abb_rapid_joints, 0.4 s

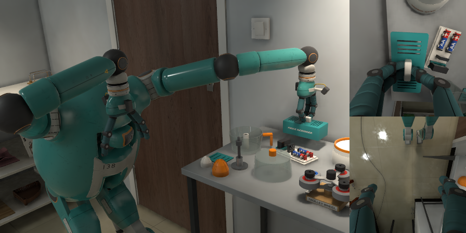R joints 131 68 -63 124 121 -99 1, 354 -117 209, 0 0 -100, 0 100 0, 126, tips 0 -75 146, 12 74 147, -12 74 147. L joints 129 42 117 47 -113 -89 30, 564 576 110, -1 1 -100, -4 -100 -1, 8, tips 0 13 145, 12 -12 146, -12 -12 146. Torso joints 374. Base. Camera 1214 -751 643, -68 66 -33, 72 69 -8
T_ROB_R: MoveAbsJ [131.0,67.9,-63.1,124.4,121.5,-99.2,0.9], vmax, fine, tool0;
T_ROB_R: g_MoveTo 126.1;
T_ROB_R: Set_thumb [0.0,-74.9,145.6];
T_ROB_R: Set_index [11.5,73.7,146.7];
T_ROB_R: Set_middle [-11.5,73.7,146.7];
T_ROB_L: MoveAbsJ [129.0,41.8,116.6,47.1,-113.4,-88.8,29.6], vmax, fine, tool0;
T_ROB_L: g_MoveTo 8.2;
T_ROB_L: Set_thumb [0.0,13.0,144.6];
T_ROB_L: Set_index [11.5,-12.4,146.2];
T_ROB_L: Set_middle [-11.5,-12.3,146.0];
Set_torso [373.7];
Set_base [0.0,0.0,0.0];

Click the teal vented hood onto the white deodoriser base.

T_ROB_L: MoveAbsJ [131.3,40.3,115.2,44.1,-113.8,-91.9,24.4], vmax, fine, tool0;
T_ROB_L: g_MoveTo 0.0;
T_ROB_L: Set_thumb [0.0,-6.2,134.7];
T_ROB_L: Set_index [11.5,3.5,139.2];
T_ROB_L: Set_middle [-11.5,2.5,139.4];
